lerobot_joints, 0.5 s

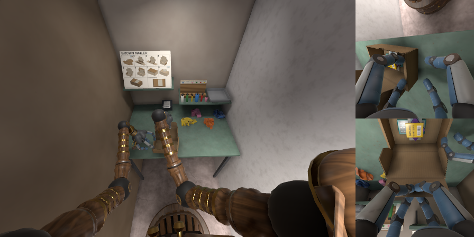R joints -57 25 37 101 -31 -90 -23, 734 -5 248, 52 -12 -84, 74 56 38, 8, tips 0 -12 177, 14 -2 176, -1 16 177, -15 2 178. L joints 3 22 3 74 30 -103 -58, 674 148 67, -9 -52 -85, -56 73 -39, 79, tips 0 50 179, 50 0 179, 0 -49 178, -50 0 179. Torso joints 530. Base. Head -8 47. Camera 115 -9 974, 67 -10 -74, -14 -99 0
{"right_j1.pos": -56.9, "right_j2.pos": 24.7, "right_j3.pos": 37.2, "right_j4.pos": 101.3, "right_j5.pos": -30.8, "right_j6.pos": -90.5, "right_j7.pos": -22.7, "right_grip.pos": 4, "right_thumb_x.pos": 0.0, "right_thumb_y.pos": -12.2, "right_thumb_z.pos": 177.0, "right_index_x.pos": 13.5, "right_index_y.pos": -1.9, "right_index_z.pos": 176.4, "right_middle_x.pos": -1.4, "right_middle_y.pos": 15.7, "right_middle_z.pos": 176.9, "right_ring_x.pos": -14.6, "right_ring_y.pos": 2.0, "right_ring_z.pos": 177.7, "left_j1.pos": 2.6, "left_j2.pos": 21.6, "left_j3.pos": 3.3, "left_j4.pos": 74.3, "left_j5.pos": 30.4, "left_j6.pos": -103.1, "left_j7.pos": -57.7, "left_grip.pos": 41, "left_thumb_x.pos": 0.0, "left_thumb_y.pos": 49.6, "left_thumb_z.pos": 179.0, "left_index_x.pos": 50.0, "left_index_y.pos": -0.2, "left_index_z.pos": 178.8, "left_middle_x.pos": -0.2, "left_middle_y.pos": -49.2, "left_middle_z.pos": 178.4, "left_ring_x.pos": -49.6, "left_ring_y.pos": 0.3, "left_ring_z.pos": 178.9, "t1.pos": 530.1, "forward.pos": 0.0, "left.pos": 0.0, "turn_left.pos": 0.0, "pan.pos": -8.3, "tilt.pos": 47.5}

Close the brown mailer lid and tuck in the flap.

{"right_j1.pos": -64.9, "right_j2.pos": 9.4, "right_j3.pos": 32.7, "right_j4.pos": 106.2, "right_j5.pos": -39.7, "right_j6.pos": -73.6, "right_j7.pos": -4.7, "right_grip.pos": 0, "right_thumb_x.pos": 0.0, "right_thumb_y.pos": -4.4, "right_thumb_z.pos": 172.1, "right_index_x.pos": 2.2, "right_index_y.pos": 2.5, "right_index_z.pos": 170.0, "right_middle_x.pos": 2.2, "right_middle_y.pos": 2.1, "right_middle_z.pos": 168.7, "right_ring_x.pos": 0.7, "right_ring_y.pos": -3.7, "right_ring_z.pos": 168.5, "left_j1.pos": 2.5, "left_j2.pos": 21.3, "left_j3.pos": 3.0, "left_j4.pos": 74.1, "left_j5.pos": 29.4, "left_j6.pos": -101.9, "left_j7.pos": -57.6, "left_grip.pos": 39, "left_thumb_x.pos": 0.0, "left_thumb_y.pos": 49.7, "left_thumb_z.pos": 179.0, "left_index_x.pos": 47.1, "left_index_y.pos": 7.9, "left_index_z.pos": 178.7, "left_middle_x.pos": -6.3, "left_middle_y.pos": -45.2, "left_middle_z.pos": 178.4, "left_ring_x.pos": -49.3, "left_ring_y.pos": 0.3, "left_ring_z.pos": 178.8, "t1.pos": 529.2, "forward.pos": 0.0, "left.pos": -0.1, "turn_left.pos": 0.0, "pan.pos": -8.3, "tilt.pos": 47.5}
